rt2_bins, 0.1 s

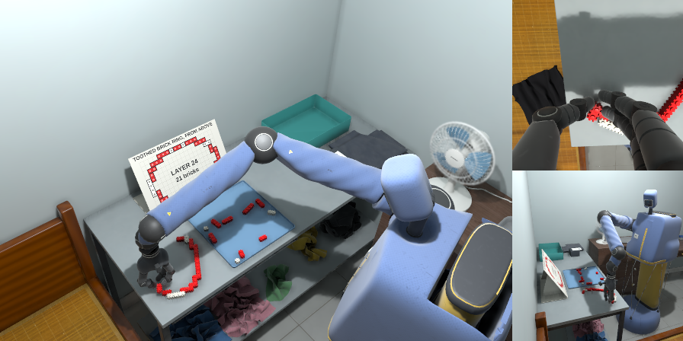R 764 332 827, 0 -2 -100, -31 -95 2, 8, tips 0 -17 177, 15 10 178, -15 18 179. Base. Camera -61 921 2320, 41 -59 -69, -80 -60 3

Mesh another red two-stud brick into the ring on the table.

0 128 128 127 129 129 127 255 128 128 128 128 128 128 128 128 128 128 128 128
